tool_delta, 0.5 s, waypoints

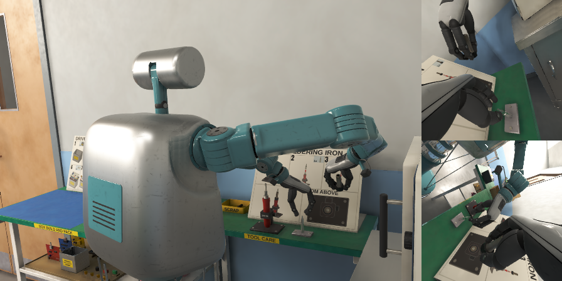R 407 405 1311, 19 88 44, -84 -8 53, 21, tips 15 26 124, 22 63 126, 4 61 125. L 286 501 1345, 5 100 1, -100 5 -6, 21, tips 15 -29 125, 22 -65 126, 4 -65 125. Base. Camera 586, -1 17 99, 100 7 0

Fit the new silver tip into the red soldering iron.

R500500500500500500484t501508498i500492497m500498499 L500504543500500500490t500494500i500506500m500505500 B500500500
